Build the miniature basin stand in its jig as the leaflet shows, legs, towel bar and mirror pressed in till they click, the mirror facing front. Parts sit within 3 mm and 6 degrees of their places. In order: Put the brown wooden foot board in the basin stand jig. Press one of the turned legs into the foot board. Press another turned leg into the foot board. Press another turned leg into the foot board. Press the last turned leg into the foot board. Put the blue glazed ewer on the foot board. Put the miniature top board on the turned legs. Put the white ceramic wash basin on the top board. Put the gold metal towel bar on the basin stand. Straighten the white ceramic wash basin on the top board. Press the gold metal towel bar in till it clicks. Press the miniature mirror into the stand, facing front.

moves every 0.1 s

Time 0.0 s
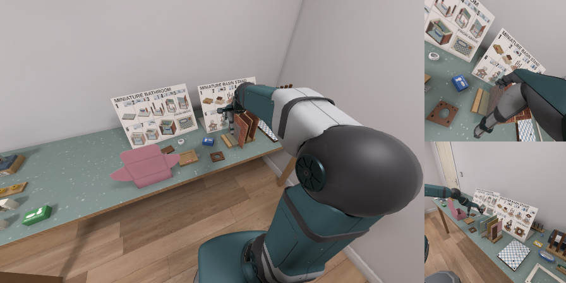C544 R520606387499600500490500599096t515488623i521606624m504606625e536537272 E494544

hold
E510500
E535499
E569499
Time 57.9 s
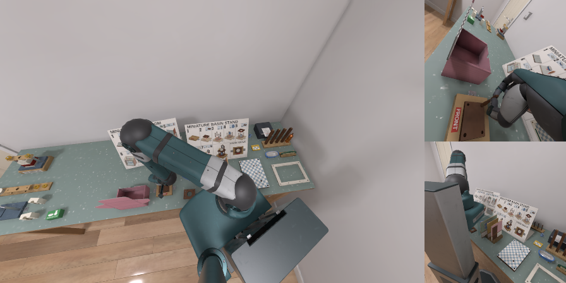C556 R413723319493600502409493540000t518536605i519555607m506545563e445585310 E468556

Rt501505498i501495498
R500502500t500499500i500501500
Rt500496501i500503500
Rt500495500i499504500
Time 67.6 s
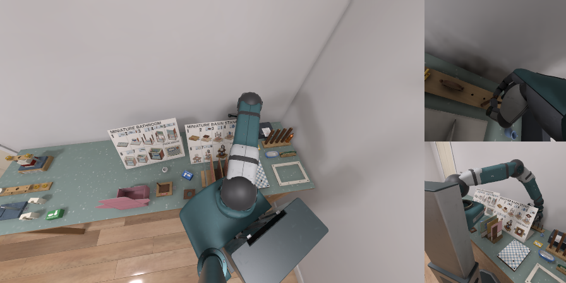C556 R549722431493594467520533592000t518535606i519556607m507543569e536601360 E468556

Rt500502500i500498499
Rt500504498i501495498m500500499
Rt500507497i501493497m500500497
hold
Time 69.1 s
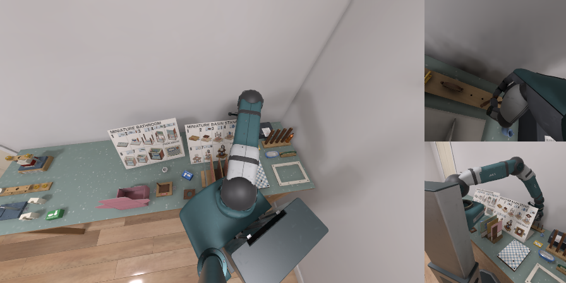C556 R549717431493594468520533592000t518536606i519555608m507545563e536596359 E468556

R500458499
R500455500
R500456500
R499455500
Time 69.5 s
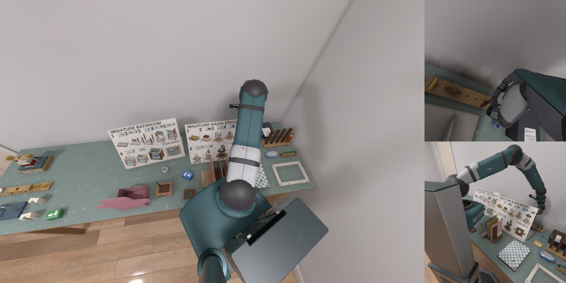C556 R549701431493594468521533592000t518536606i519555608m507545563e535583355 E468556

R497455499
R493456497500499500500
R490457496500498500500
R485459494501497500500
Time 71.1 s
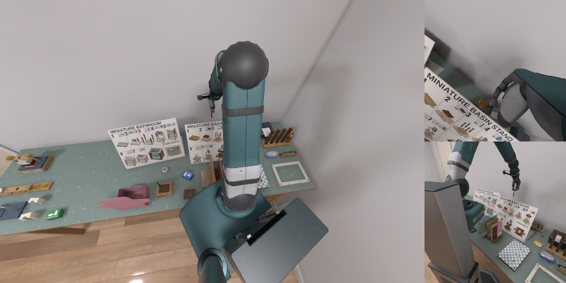C556 R496653404503598481486519597000t518536606i519555608m507545563e513541318 E468556

R460521462503490501500
R463526461503490501500
R465528462503490502500
R466529462503490502500
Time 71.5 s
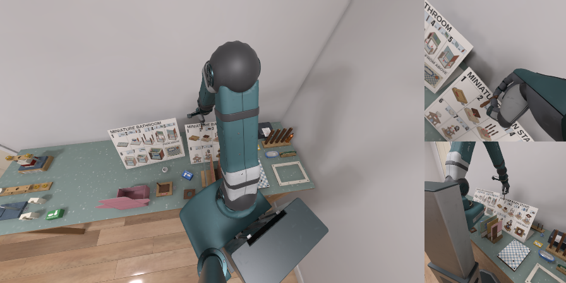C556 R483662390504599486473515595000t518536606i519555608m507545563e507540314 E468556

R467530461503490502500
R467530461503489502500
R467530461503489502500
R467530461503488502500
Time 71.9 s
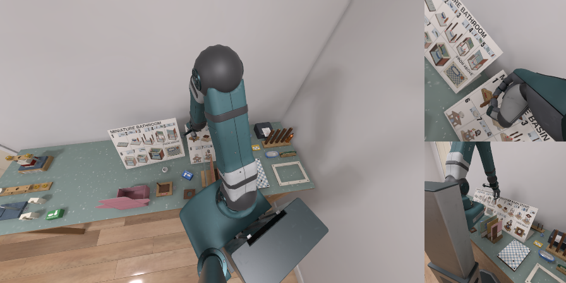C556 R468676372504600492457509590000t518536606i519555608m507545563e500543316 E468556

R467530460503488502500
R466530460502488503500
R466530460502487503500
R467531460502486503500
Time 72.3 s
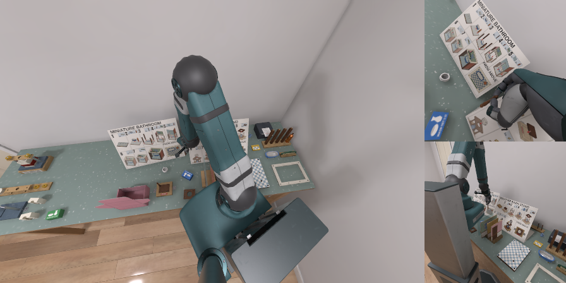C556 R455689357502600496441504580000t518536606i519555608m507545563e487549320 E468556

R467530460502486503500
R467530460502486503500
R467531460502486504500
R467531460502486504500
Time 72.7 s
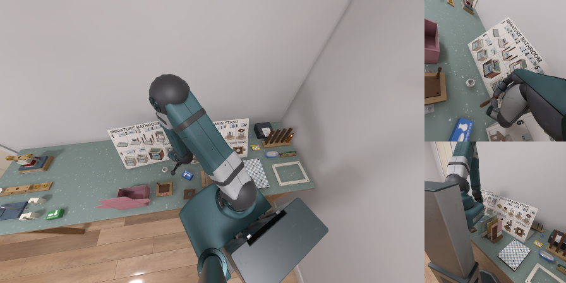C556 R442701341499600500426499567000t518536606i519555608m507545563e470561321 E468556

R467530460502486504500
R468529461501487503500
R471528464501488503500
R478524473501491503500
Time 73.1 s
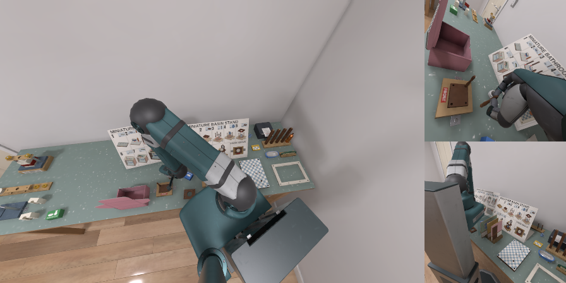C556 R429713326495600502414494551000t518536606i519555608m507545563e454575316 E468556

R486519483500494502500
R493511492
hold
hold
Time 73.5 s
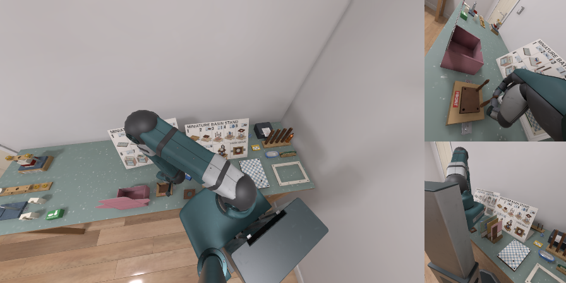C556 R425719321493600502412493547000t518536606i519555608m507545563e450580314 E468556

hold
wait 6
R502502499501499500500
R503505499
R502506499
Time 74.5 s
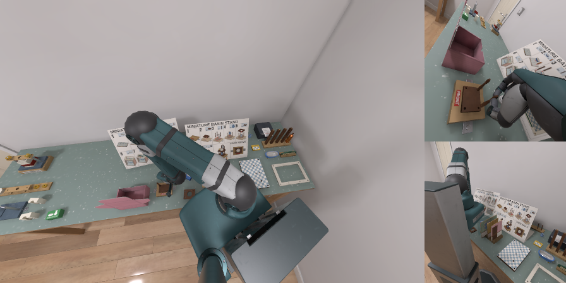C556 R426719321493600503412492546000t518536606i519555608m507545563e449582314 E468556

R500505500
R500505500
R501505500
Rt502507497i501493496m500501499
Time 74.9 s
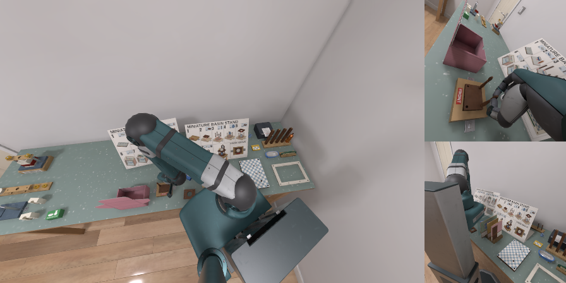C556 R426722321493600503412492546000t518536606i519555608m507545563e448584314 E468556

hold
hold
Rt501503499i501497498
Rt499500500i500499500m500499501
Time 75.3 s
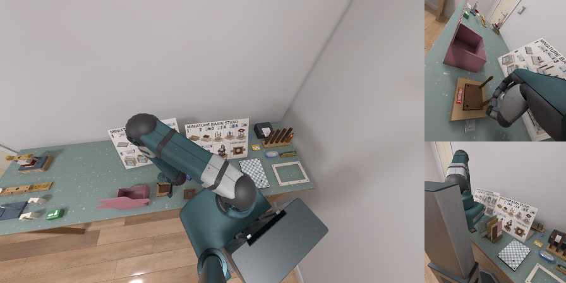C556 R426722321493600503412492546000t518536606i519555608m507545562e448584314 E468556

Rt500498500i500502500
Rt499496500i499504500
Rt500493500i499510499m500500503
Rt500494501m500500506
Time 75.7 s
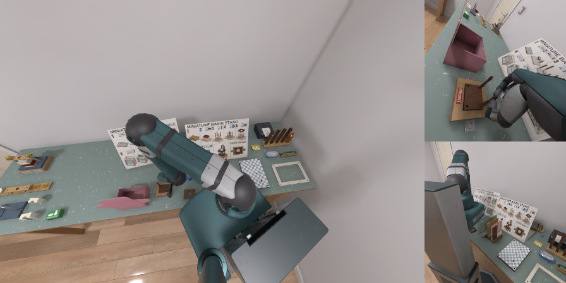C556 R426722321493600503412492546006t518531606i518560608m507544564e448584314 E468556

Rt500498500i499505500m500500506
Rm500500506
R500500500500499498500t500501500m499499505
R499500500499499496500
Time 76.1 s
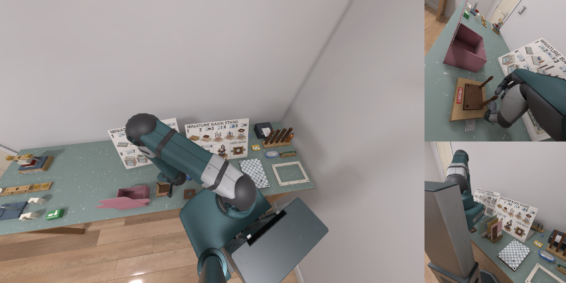C556 R426722321493600503412493546011t518529606i517565608m507544571e448584314 E468556

R499500500498499496500m500500502
R500500500498500496500
R500500500499500497500
R500500500
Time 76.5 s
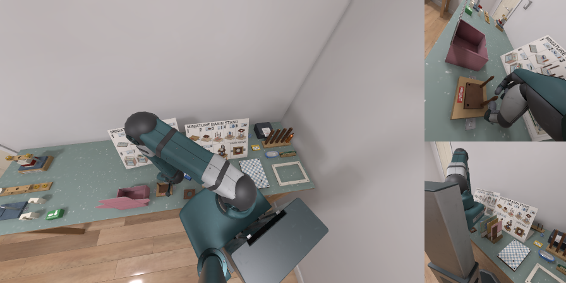C556 R426722321499600500411499545010t518529606i517565608m506544574e449582314 E468556

R500500500500500499500
Rt500505500i501495500
hold
R500500500500500500500i501495500
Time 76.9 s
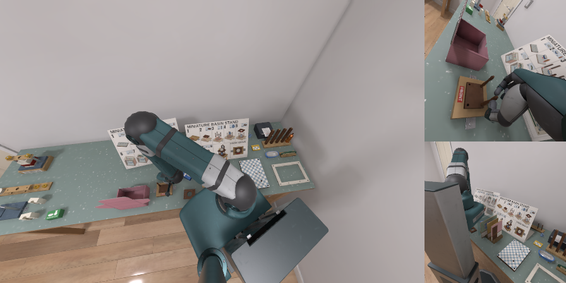C556 R426722321500600500411500545005t518532607i518561608m506544574e449582314 E468556

Ri500495500
Rt500501500i500495500
Rt500502500i501495500
Rt500503500i501495500
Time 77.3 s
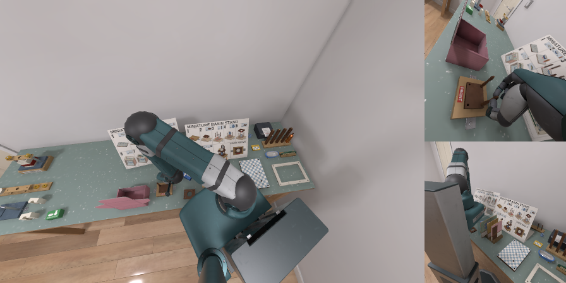C556 R426722321500600500411500545000t518534607i519556608m507544574e449582314 E468556

Rt500500499i500499499
Rt500502498i500497498m500500499
Rt501505496i501495496m500500497
Rt501506497
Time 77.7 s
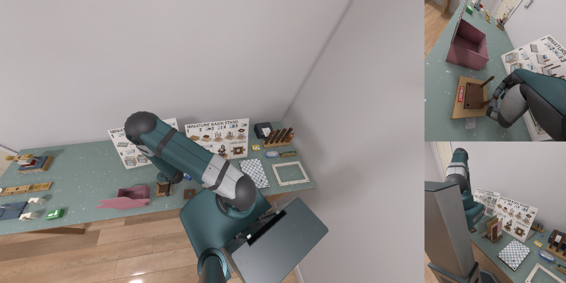C556 R426722321500600500411500545000t518535606i519555607m507544573e449582314 E468556

Rt501507497i501493497m500500497
Rm500500497
Rm500500497
Rm500500497
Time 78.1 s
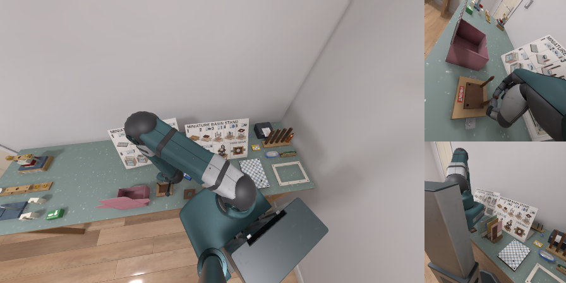C556 R426722321500600500411500545000t518535606i519554608m507544569e449582314 E468556

Rt501509496i502492495m500500497
R501502499t502515492i503487491m500500497
R501505499t502519489i504483488m500500497
R501507499
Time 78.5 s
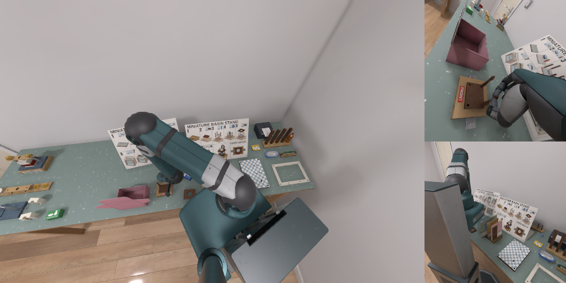C556 R426723321500600500411499545000t518536606i519555608m507544565e449582314 E468556

R502508499i504482488m500501498
R502508500
hold
hold
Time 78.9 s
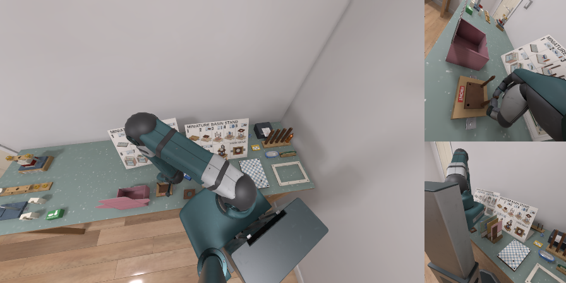C556 R426723321499600500411499545000t518536606i519555607m507545563e448583314 E468556

R501505500
R501502500t502515492i503486491
Rt501505498i501495498
Rt500499500i500501500
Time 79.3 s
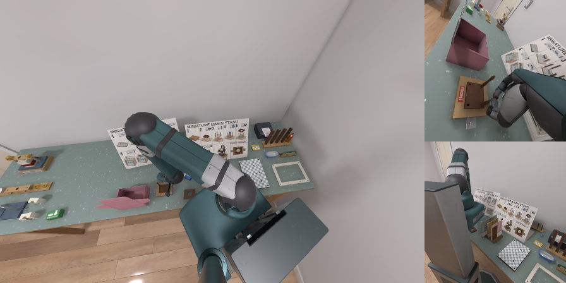C556 R426723321500600500411500545000t518536606i519554608m507545563e449582314 E468556

R501502500t500496501i500503500
Rt500495501i499505500
hold
Rt500500499i499504500m500499503
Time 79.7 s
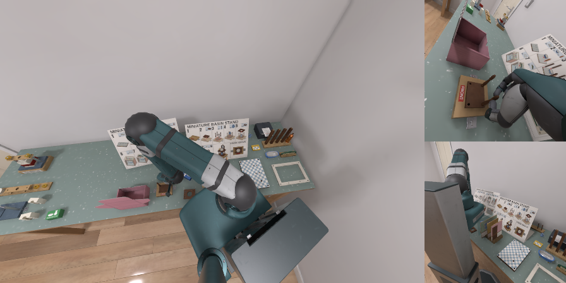C556 R426723321500600500411500545006t518531607i518559608m507545563e449583314 E468556

Rt500501499i500503500m500500506
R500498500t500499500i500505500m500500506
R500491500m500500506
R500484500m500499505
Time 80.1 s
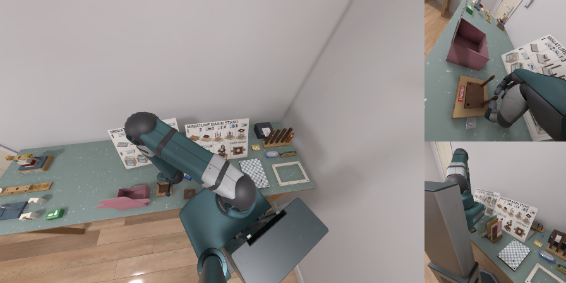C556 R426722321500600500411500545009t518530606i518564608m507544570e449581313 E468556

R500482500t500499500m499499504
R500485500
R500491500m500500501
R500497500
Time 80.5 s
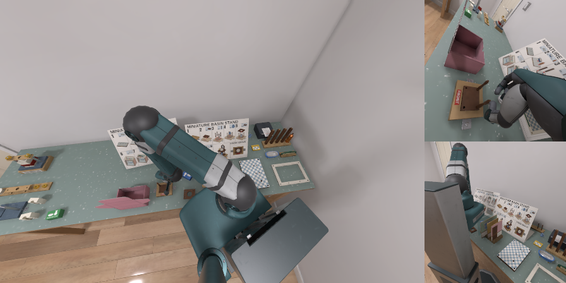C556 R426716321500600500411500545010t518530606i518565608m506543574e452575312 E468556

hold
hold
R509494508500503499500
R518488516499506499500
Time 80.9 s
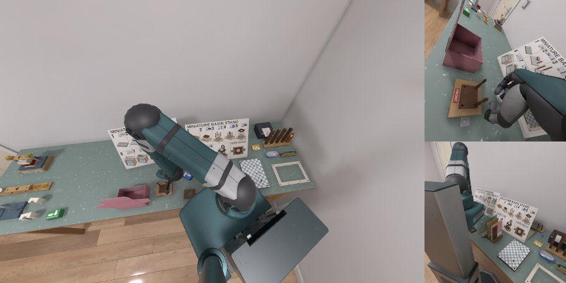C556 R429714323501600500412501548010t518529606i518565608m506544574e453574313 E468556

R528482524499510499500
R534479530499513498500
R537477533498514497500
R538476534498515497500
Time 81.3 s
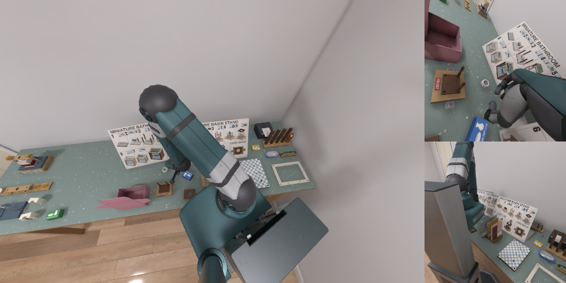C556 R440707333503600498421504561010t518529606i518565608m506544574e464565319 E468556

R539475535498515497500
R540475535499515497500
R540476535499515498500
R540476535498516498500
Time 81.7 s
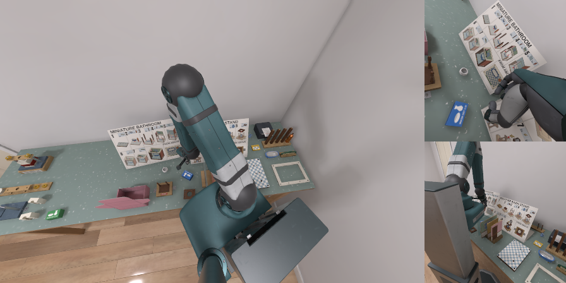C556 R458695348504600494438508578010t518529606i518565608m506544574e481554323 E468556

R540476536498516498500
R541476536498515498500
R541476536498515498500
R541475536497515498500
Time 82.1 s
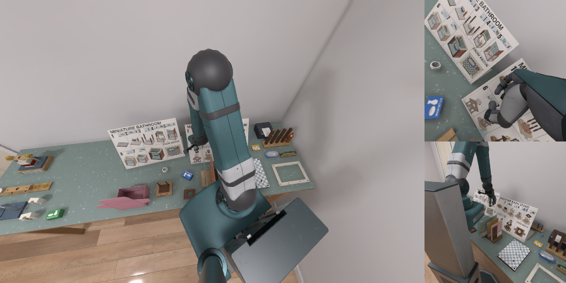C556 R474685362504599489458512590010t518529606i518565608m506544574e497546320 E468556

R541475536497514498500
R542475536497514498500
R542475535498513498500
R542476535498513499500
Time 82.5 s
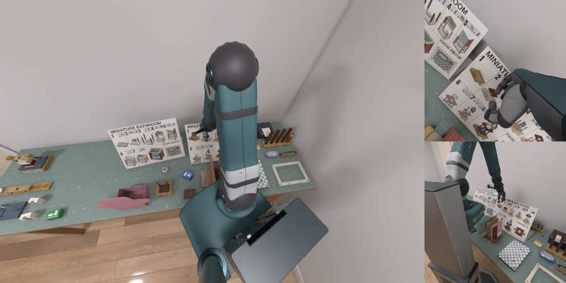C556 R490674375503599484477516596010t518529606i518565608m506544574e508541316 E468556

R542476535498512499500
R542477536497512499500
R543480536497511499500
R544485536497511499500
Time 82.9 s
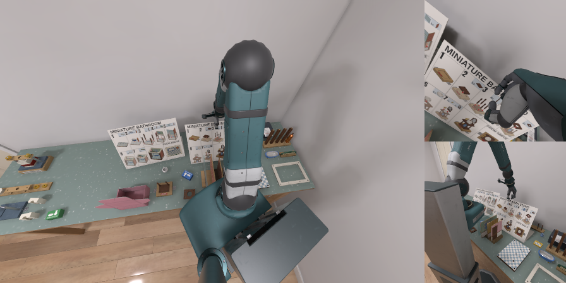C556 R504666388501598480492520598010t518529606i518565608m506544574e515540316 E468556

R544491536497510499500
R543497535497509500500
R539502532498508500500
R536505529498507500500
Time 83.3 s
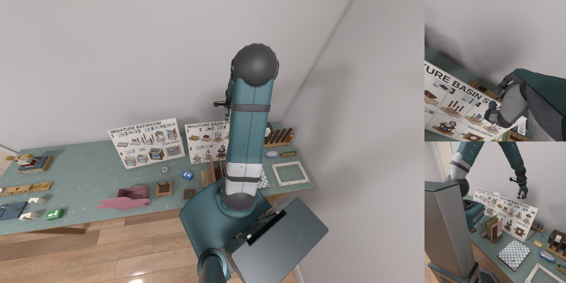C556 R521665402498597475505525597010t518529606i518565608m506544574e521545324 E468556

R535509528498507500500
R534513527498506500500
R532517526499505500500
R531518526499505500500
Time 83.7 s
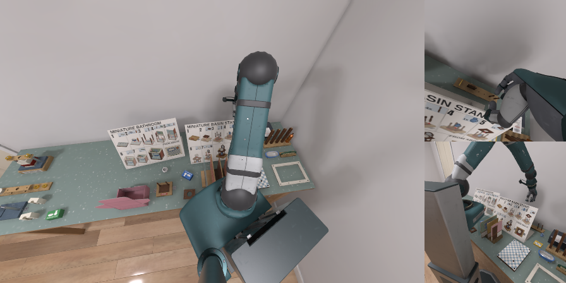C556 R536671414496596472515529595010t518529606i518565608m506544574e526553334 E468556

R531519525499505500500
R530521524498505500500
R530521524498505500500
R529522524499504500500
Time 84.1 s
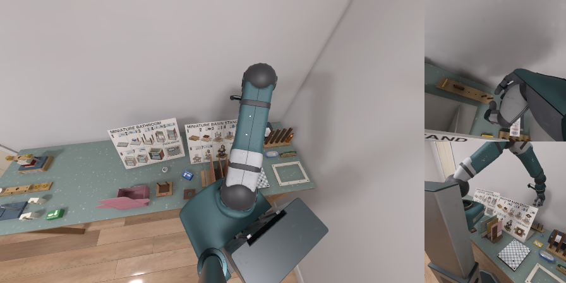C556 R547678424493595469521532593010t518529606i518565608m506544574e533565344 E468556

R527525522499504500500
R523530519499503500500
R516535513500502500500
R509540507
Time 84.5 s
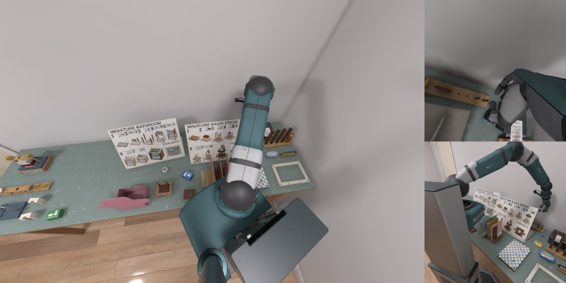C556 R557693432491594467525534591010t518529606i518565608m506544574e538579352 E468556

R503542503
R501541501
R500534500
R500525500
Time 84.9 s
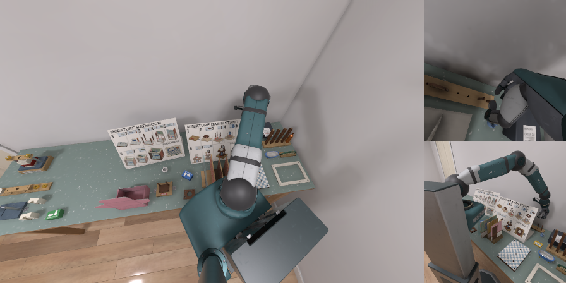C556 R557708432491594468525534591010t518529606i518565608m506544574e540591357 E468556

R499513499
hold
R500500500
hold
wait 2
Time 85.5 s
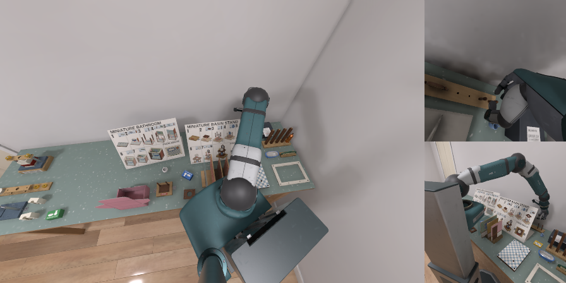C556 R557711432491594468525533591010t518529606i518565608m506544574e540594357 E468556

R500511500
R500523500
R500529500
R500527500
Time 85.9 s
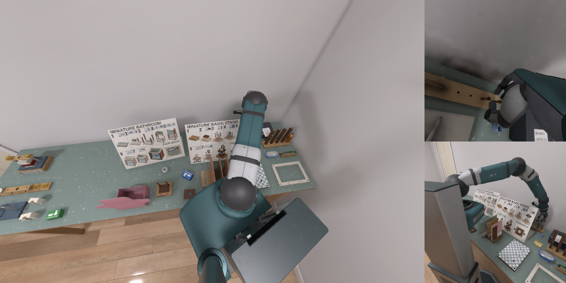C556 R557717432491594468525533591010t518529606i518565608m506544574e541600359 E468556

R500521499
R500514499
R500508500
hold
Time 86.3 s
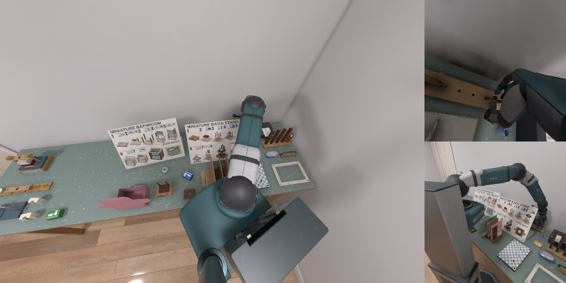C556 R557725432491594468525533591010t518529606i518565608m506544574e541605360 E468556

hold
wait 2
R499500500t500505500i500495500
hold
Ri500495500
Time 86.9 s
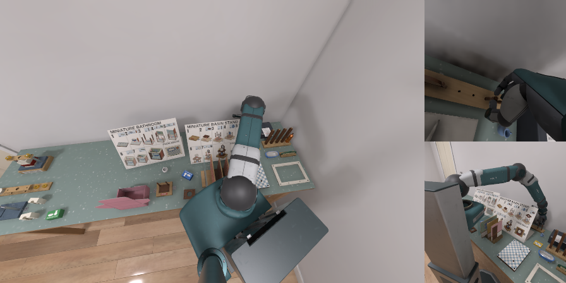C556 R557725432491594468525533591006t518532606i518562608m506544574e541605360 E468556

Ri501495500
Rt500501500i501495500
Rt500502500i501495500
Rt500499499i500499499
